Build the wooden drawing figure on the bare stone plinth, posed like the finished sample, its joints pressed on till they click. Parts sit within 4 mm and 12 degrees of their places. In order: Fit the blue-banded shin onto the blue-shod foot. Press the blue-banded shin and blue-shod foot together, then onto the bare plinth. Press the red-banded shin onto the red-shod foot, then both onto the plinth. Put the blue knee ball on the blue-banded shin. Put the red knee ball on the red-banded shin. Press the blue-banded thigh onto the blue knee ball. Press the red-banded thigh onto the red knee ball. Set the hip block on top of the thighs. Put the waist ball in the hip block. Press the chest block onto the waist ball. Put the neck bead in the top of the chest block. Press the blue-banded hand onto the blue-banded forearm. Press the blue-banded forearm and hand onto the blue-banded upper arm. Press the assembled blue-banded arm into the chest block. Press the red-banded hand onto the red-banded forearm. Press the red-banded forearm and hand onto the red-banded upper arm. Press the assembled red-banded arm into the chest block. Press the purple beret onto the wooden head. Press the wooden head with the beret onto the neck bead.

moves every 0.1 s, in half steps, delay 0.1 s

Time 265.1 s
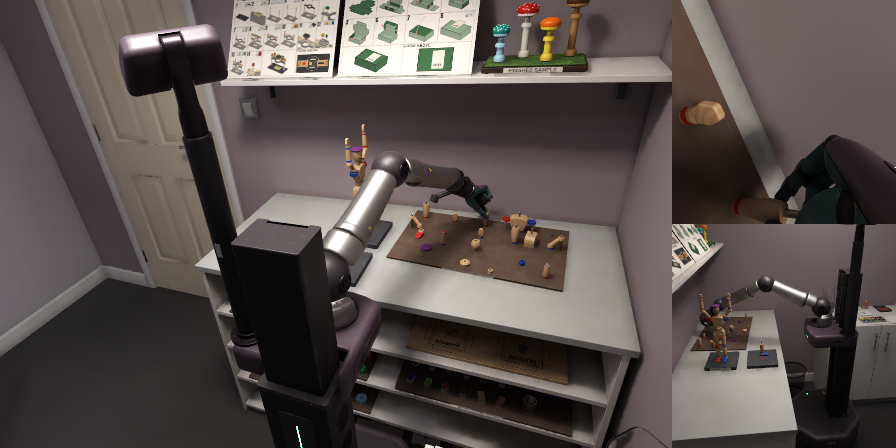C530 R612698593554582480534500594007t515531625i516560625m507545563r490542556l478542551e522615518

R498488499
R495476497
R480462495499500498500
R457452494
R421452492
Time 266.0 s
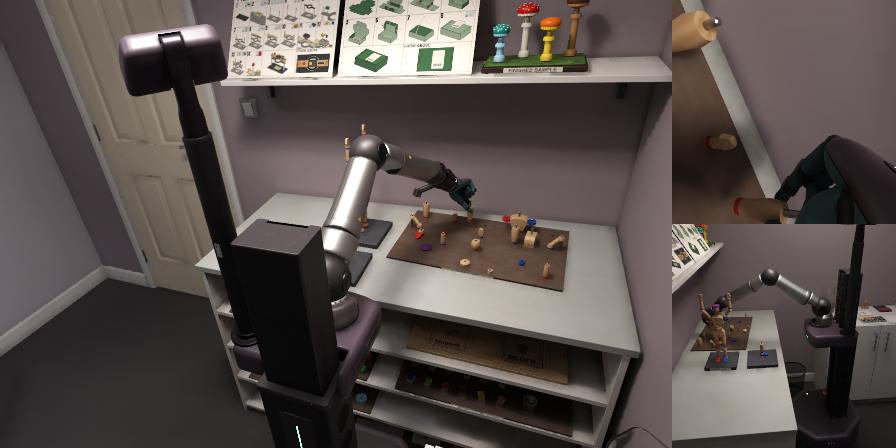C530 R591689591555581481533500594006t515531625i516560625m507545563r490542556l478542551e503600519

R344490487
R347490489498494501500
R352490491499494502500
R371494492
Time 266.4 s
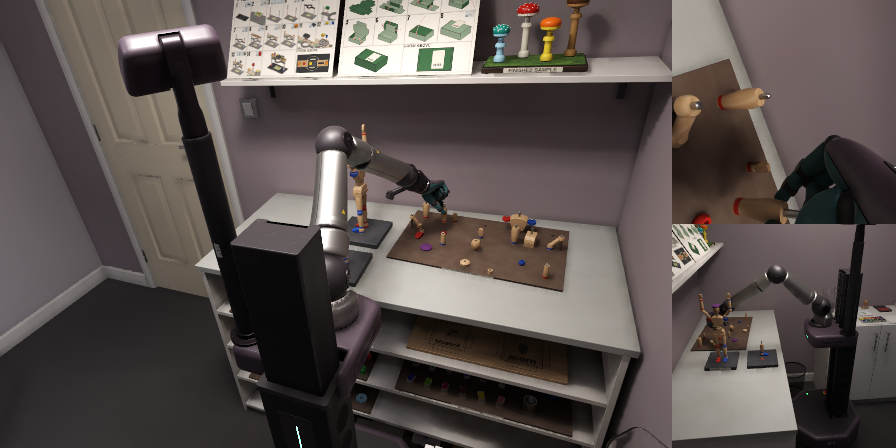C530 R565687589556581483530500595006t515531625i516560625m507545563r490542556l478542551e483594519

R394498494501496502500
R427508494
R455514496
hold
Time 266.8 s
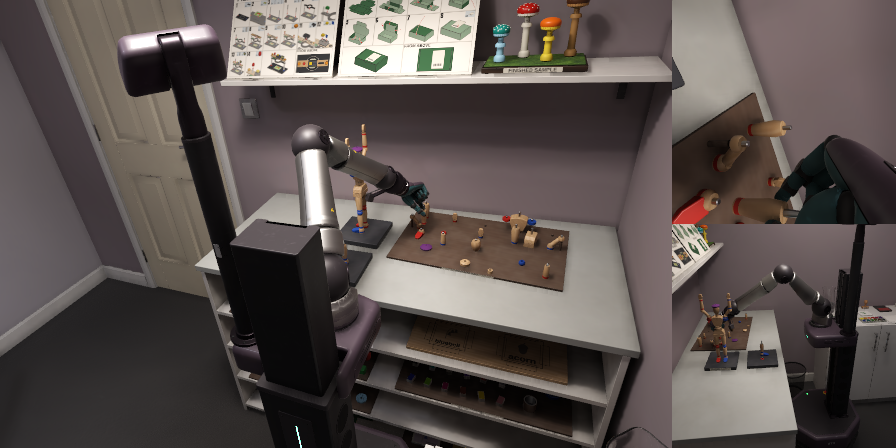C530 R554688589555582484529500596006t515531625i516560625m507545563r490542556l478542551e471593517

R491508496
hold
hold
hold
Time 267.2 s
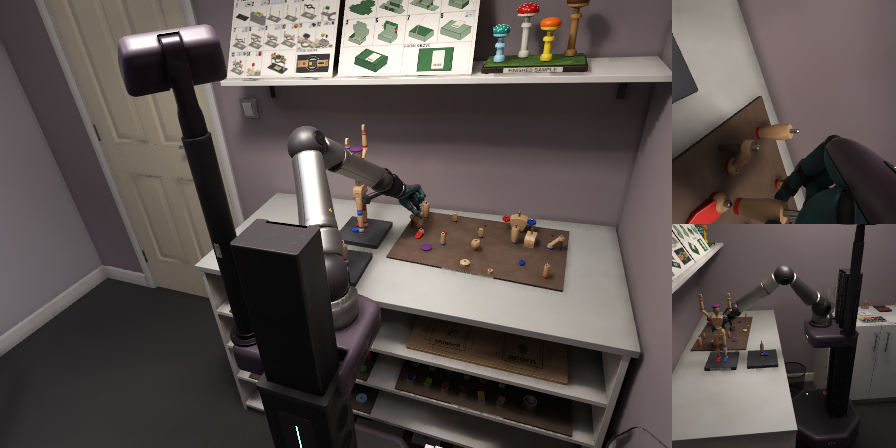C530 R553689588555582483529500596006t515531625i516560625m507545563r490542556l478542551e470593518

hold
hold
hold
R503500497
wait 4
R499504498
R500510500
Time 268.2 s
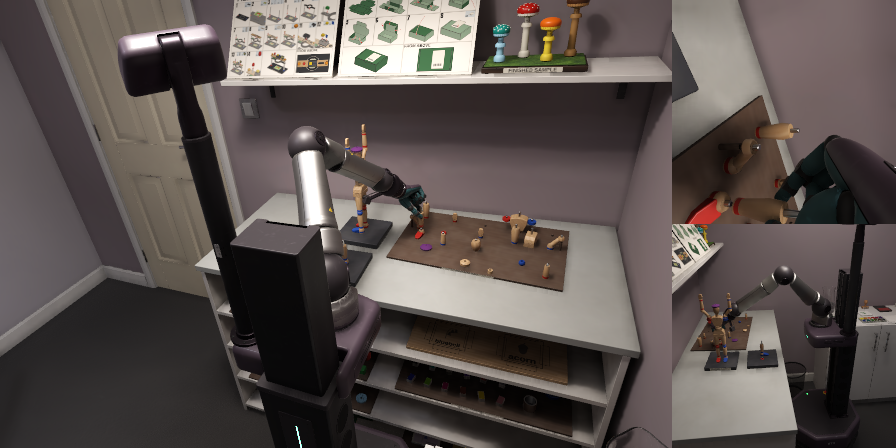C530 R553690588555582483529500596006t515531625i516560625m507545563r490542556l478542551e470593518

R502514499
R504514499
R504512499
R501508498
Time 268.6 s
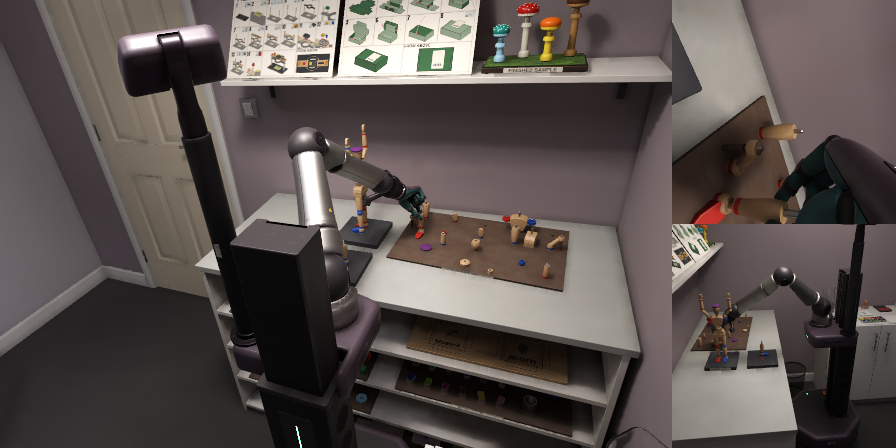C530 R553692589555582483529500596006t515531625i516560625m507545563r490542556l478542551e470595519

hold
R499502498
hold
R501500498
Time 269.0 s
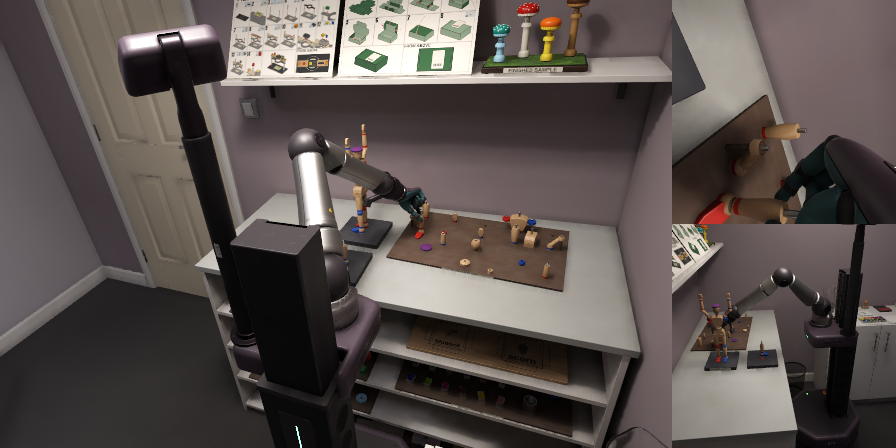C530 R553693589555582483529500596006t515531625i516560625m507545563r490542556l478542551e470595520

hold
hold
R501500498t503528489i505472488
R501502498502500499500t505540480i508462478
R501506496t505540479i508461477r500501500
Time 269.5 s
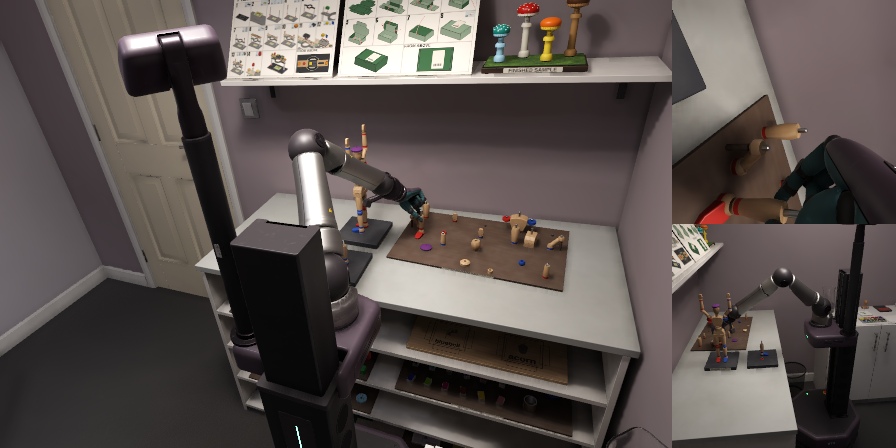C530 R553693589555582484529500596005t515532624i516560626m507545563r490542556l478542551e470596520

R499508496t505540479
R501510496i508460476
R501514496t506539480
R501518496
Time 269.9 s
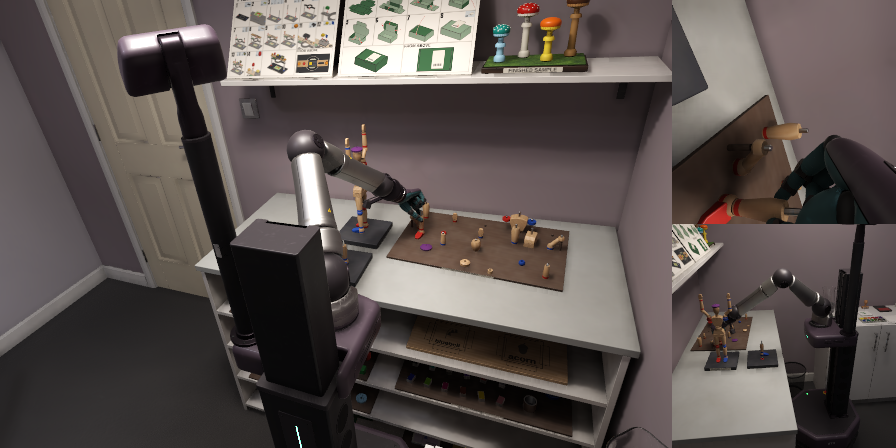C530 R553694589556582484529499596005t514533624i516561626m507545563r490543556l478542551e469597520

R501522496
R500524494
R502526493
hold
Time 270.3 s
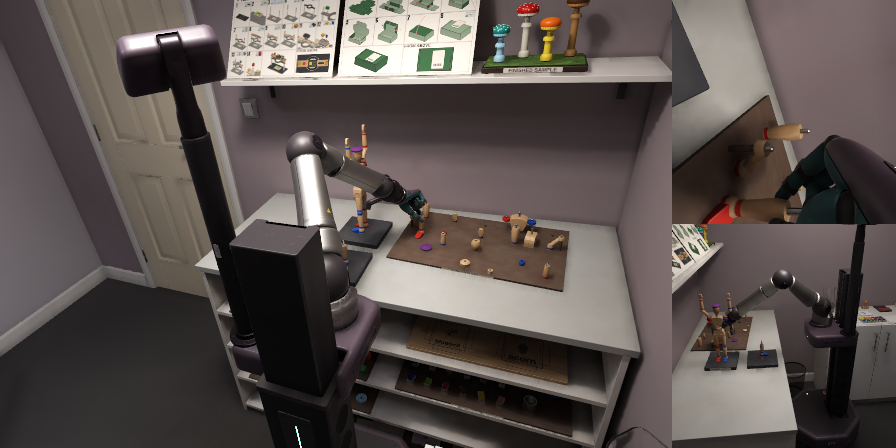C530 R553694589556581485529498596004t511534623i515561626m507545563r490543556l478542551e468598521

hold
hold
hold
R500514494
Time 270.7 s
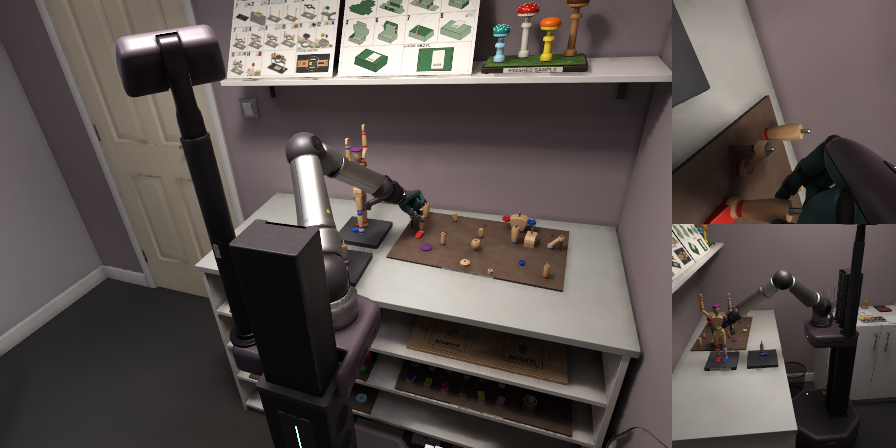C530 R553695589556581485529498596004t510534623i515561626m507545563r490543556l478542551e468598522

R500506494
R500498494
R503494495
R503494495
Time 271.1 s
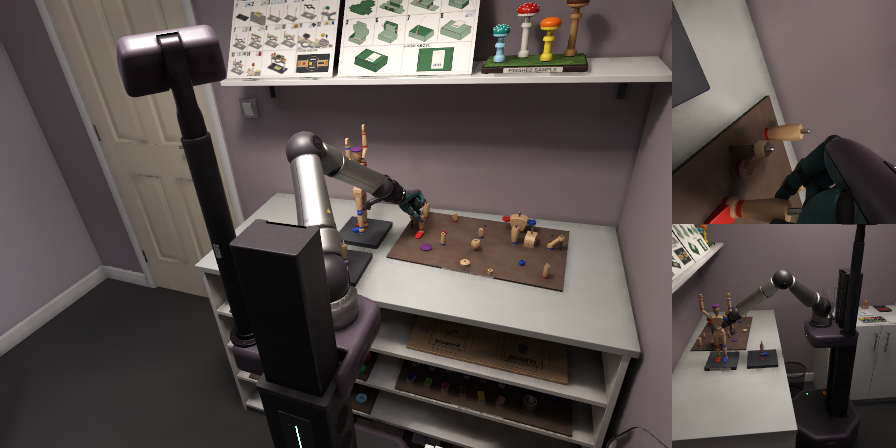C530 R553694589556582485529498596004t511534623i516561626m507545563r490543556l478542551e468597521

hold
hold
Rt507539480i508459476
hold
